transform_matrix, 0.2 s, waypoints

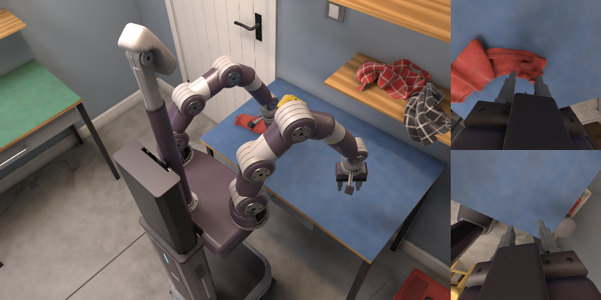R 378 -362 952, 14 1 -99, 63 -78 8, 50. L 473 59 821, 7 -6 -100, -56 -83 1, 41. Base. Camera -384 -659 2066, 41 51 -76, 70 -71 -9
right matrix: 0.768 0.626 0.138 0.378 0.631 -0.776 0.006 -0.362 0.111 0.082 -0.990 0.952; gripper: 0.050
left matrix: 0.825 -0.561 0.070 0.473 -0.558 -0.828 -0.056 0.059 0.089 0.008 -0.996 0.821; gripper: 0.041
base: 0.000 0.000 0.000

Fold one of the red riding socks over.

left matrix: 0.815 -0.575 0.068 0.472 -0.572 -0.818 -0.057 0.055 0.088 0.007 -0.996 0.819
